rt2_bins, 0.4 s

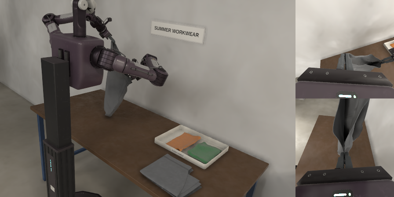R 521 41 1180, 6 72 -69, 99 6 14, 3. L 531 253 1444, 77 -2 -64, -28 -91 -31, 3. Base. Camera -802 -1220 1757, 72 59 -36, 65 -75 8

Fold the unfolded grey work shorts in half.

0 121 97 139 110 119 122 249 121 118 120 95 142 159 243 128 128 128
